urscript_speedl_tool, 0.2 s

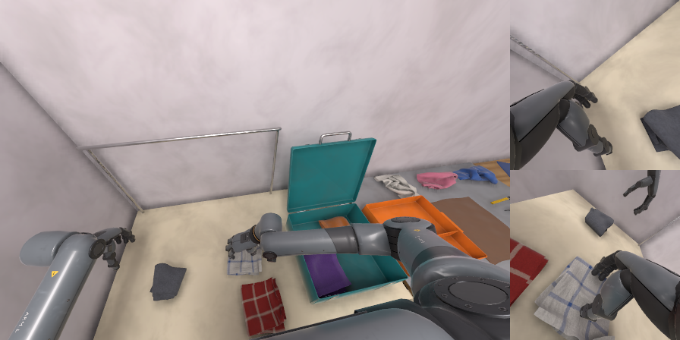R -49 727 247, 1 100 1, -100 1 -4, 63, tips 17 7 124, 27 86 125, 6 87 125, -16 87 121. L -451 607 212, 4 98 -20, 18 -20 -96, 80, tips 17 2 123, 28 -94 125, 6 -95 124, -17 -94 121. Base. Head -10 45. Camera 758, 0 71 71, 100 0 0

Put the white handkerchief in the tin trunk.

speedl(in_tool([-0.002, 0.000, 0.025, 0.00, 0.00, 0.00]), a=5) # right
rq_move(80) # right
set_thumb([0.000, 0.000, 0.000]) # right
set_index([0.000, 0.000, 0.000]) # right
set_middle([0.000, 0.000, 0.000]) # right
set_ring([0.000, 0.000, 0.000]) # right
speedl(in_tool([0.000, 0.000, 0.000, 0.00, 0.00, 0.00]), a=5) # left
rq_move(44) # left
set_thumb([0.000, 0.000, 0.000]) # left
set_index([0.000, 0.000, 0.000]) # left
set_middle([0.000, 0.000, 0.000]) # left
set_ring([0.000, 0.000, 0.000]) # left
set_base([0.000, 0.000, 0.00])
set_head([0.00, 0.00])
